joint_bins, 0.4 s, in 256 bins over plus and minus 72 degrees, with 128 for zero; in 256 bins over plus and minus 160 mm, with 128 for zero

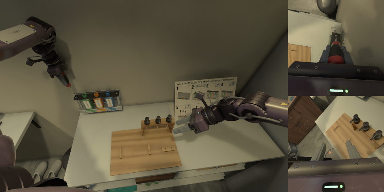R joints 103 45 -126 105 -23 33 -91, 448 -35 308, -16 73 -67, 91 -16 -38, 56. L joints 112 53 -136 46 -73 28 24, 542 590 340, 6 3 -100, 86 51 7, 29. Torso joints 920. Base. Head 16 47. Camera 134 24 810, 65 19 -73, 28 -96 0

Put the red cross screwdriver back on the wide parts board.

128 128 128 128 128 128 128 129 130 131 129 133 128 124 130 0 128 128 128 128 128 128
